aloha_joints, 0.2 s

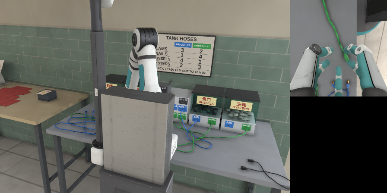R joints -43 8 143 -2 28 -73, 296 217 62, 2 -1 -100, -48 88 -1, 52, tips 0 -34 147, 33 -10 147, 20 27 146, -20 28 147, -32 -10 147. Torso joints 619. Base. Camera -824 -307 751, 88 34 -34, 37 -93 2
[-0.754, 0.142, 2.501, -0.035, 0.487, -1.281, 0.33, 0.000, -0.034, 0.147, 0.033, -0.010, 0.147, 0.020, 0.027, 0.146, -0.020, 0.028, 0.147, -0.032, -0.010, 0.147, 0.619, 0.000, 0.000, 0.000]

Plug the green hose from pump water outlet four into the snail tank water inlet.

[-0.811, 0.152, 2.509, 0.000, 0.475, -1.342, 0.33, 0.000, -0.035, 0.147, 0.033, -0.010, 0.147, 0.020, 0.028, 0.147, -0.020, 0.027, 0.147, -0.033, -0.010, 0.146, 0.619, 0.000, 0.000, 0.000]
